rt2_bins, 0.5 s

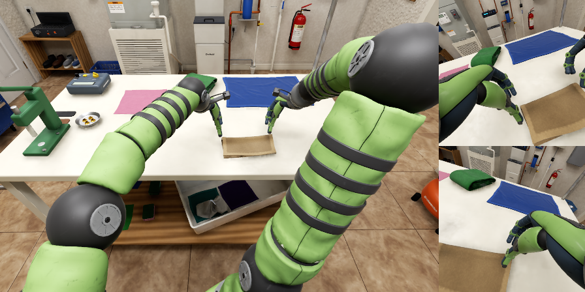R 363 -674 706, 19 22 -96, 65 -76 -4, 36, tips 15 16 147, 23 67 144, 6 66 144. L 478 -514 726, -18 -22 -96, -75 66 -1, 46, tips 15 -10 147, 23 -71 144, 6 -72 144. Camera 30 -63 1235, 51 -52 -69, -71 -70 0

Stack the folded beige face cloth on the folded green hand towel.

0 124 135 127 126 142 66 177 128 128 128 128 128 128 128 128 128 141 204 149 159 100 95 154 128 128 128 128 128 128 128 128 128
